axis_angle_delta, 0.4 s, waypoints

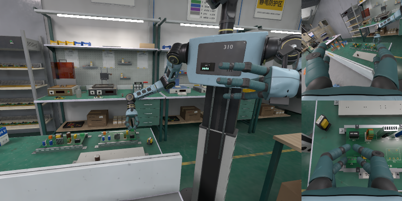R 200 -476 65, 39 46 -80, 77 -64 0, 3, tips 19 -10 130, 19 9 129, -19 19 131, -19 -18 131. L 404 100 453, 6 -100 -7, -90 -2 -43, 112, tips 19 66 131, 19 -66 131, -19 -66 131, -19 66 131. Base. Camera 826 175 500, -76 -60 -25, -62 78 2

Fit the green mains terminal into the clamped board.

right position: 0.0 0.0 -0.1; gripper: 0.0; thumb: 0.0 0.5 -0.2; index: 0.0 -0.6 -0.3; middle: 0.0 -1.2 -0.4; ring: 0.0 1.2 -0.4
left position: 0.0 0.0 0.0
base: 0.0 0.0 0.0
